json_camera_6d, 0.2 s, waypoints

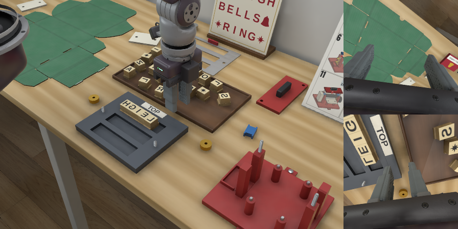R 13 -29 841, 0 76 66, 73 -45 51, 30. L -500 -354 930, 1 75 66, -95 -19 23, 94. Base. Camera 1396, -1 -75 -66
{"right": {"position": [0.013, -0.029, 0.841], "rotation": [-0.680, -0.478, 0.555, 0.733, -0.449, 0.512], "gripper": 0.030}, "left": {"position": [-0.500, -0.354, 0.930], "rotation": [-0.303, 0.631, -0.714, -0.953, -0.194, 0.233], "gripper": 0.094}, "base": [0.000, 0.000, 0.000]}

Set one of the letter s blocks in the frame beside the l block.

{"right": {"position": [0.068, -0.049, 0.860], "rotation": [-0.437, -0.590, 0.679, 0.900, -0.288, 0.328], "gripper": 0.030}, "left": {"position": [-0.500, -0.354, 0.930], "rotation": [-0.303, 0.631, -0.714, -0.953, -0.195, 0.232], "gripper": 0.094}, "base": [0.000, 0.000, 0.000]}
